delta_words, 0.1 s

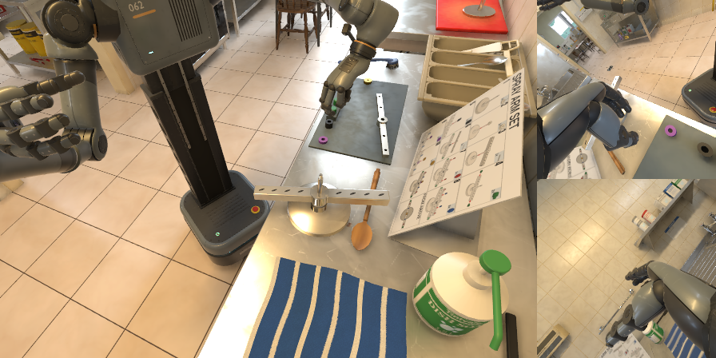R -271 180 308, 94 -11 32, 29 -18 -94, 96, tips 17 -13 122, 29 106 123, 6 107 125, -18 107 121. L 145 493 669, 2 100 -1, 78 -1 63, 38, tips 17 -20 123, 26 -74 125, 6 -74 124, -13 -40 67. Base. Camera 1529, -7 76 64, 100 9 0

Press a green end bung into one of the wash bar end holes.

R right 0 tipaway 0t500500500 L right 9 down 16 away 49 tipnear 2 cw 3 tipright 2 open 1t500500500i500500500m500500500r500500500 B500500500
